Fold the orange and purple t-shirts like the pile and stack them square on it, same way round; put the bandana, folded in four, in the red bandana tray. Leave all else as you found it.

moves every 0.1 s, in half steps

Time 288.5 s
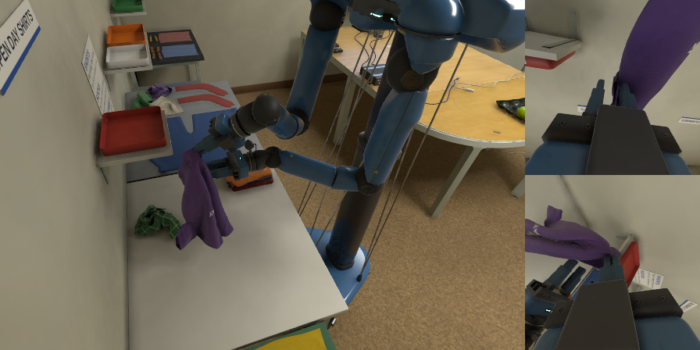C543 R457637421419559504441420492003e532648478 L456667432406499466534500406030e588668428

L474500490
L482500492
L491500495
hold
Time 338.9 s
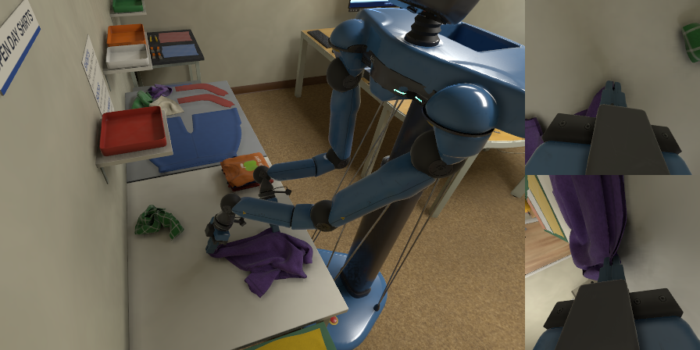C543 R519751437524567430478575563004e583699493 L456752414462590480467507594003e553684403

L499500497
L499500497
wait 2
R500500500500500500511
hold
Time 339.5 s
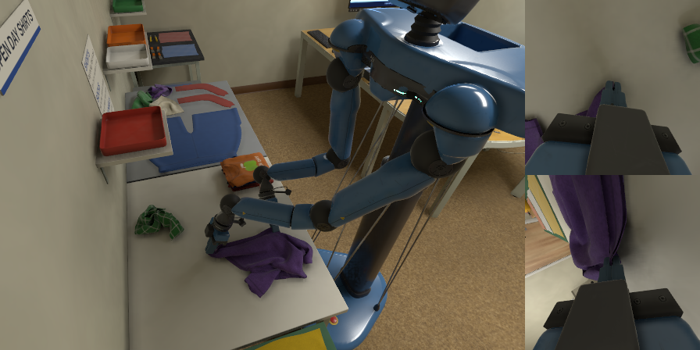C543 R519751437524567430479574563004e582700493 L455752414462590480467507594003e553684403

hold
hold
hold
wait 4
R499498502
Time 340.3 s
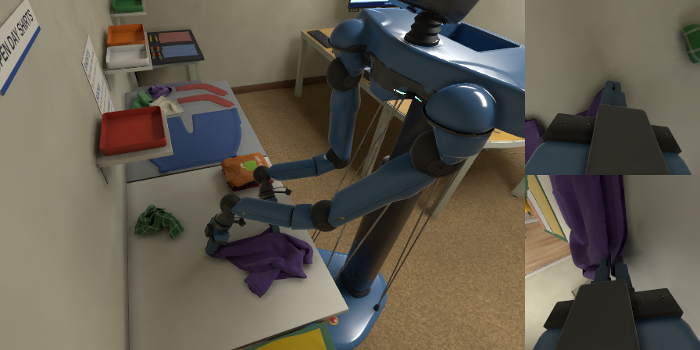C543 R519751437524567430479574563015e582700493 L455752414462590480467507594003e553684403

R498496503
R500496504
R500496504
hold
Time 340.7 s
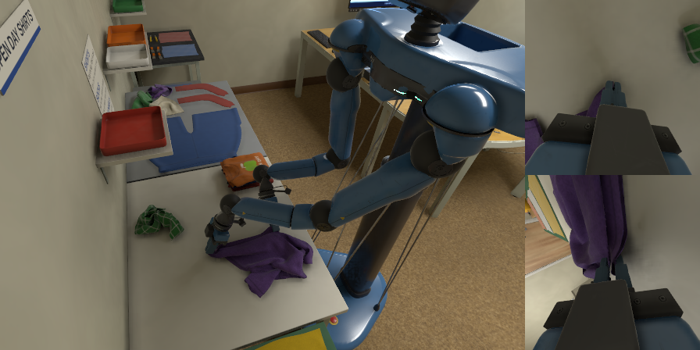C543 R519751438524567430479574563015e583699493 L455752414462590480467507594003e553684403

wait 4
R499500497
hold
hold
hold
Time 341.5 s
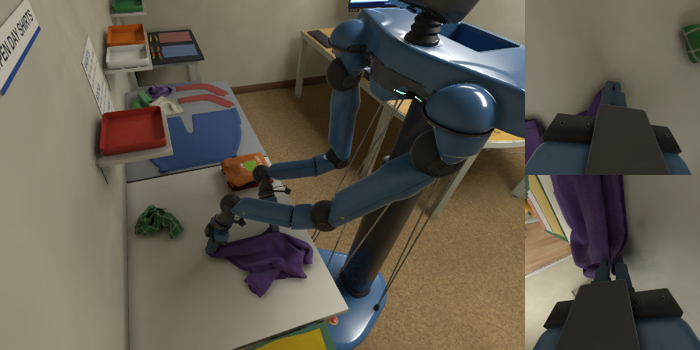C543 R519751437524567430479574563015e582700493 L455752414462590480467507594003e553684403

R500496504
R499494506
R497494505
R497494505
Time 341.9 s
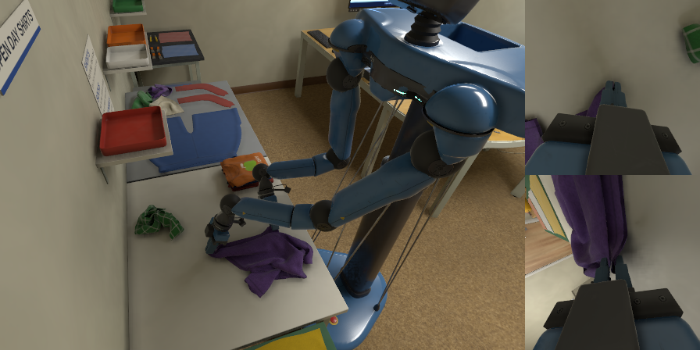C543 R518750439524567430479574563015e582700493 L455752414462590480467507594003e553684403

hold
hold
hold
R501498503500500500485
R501496503
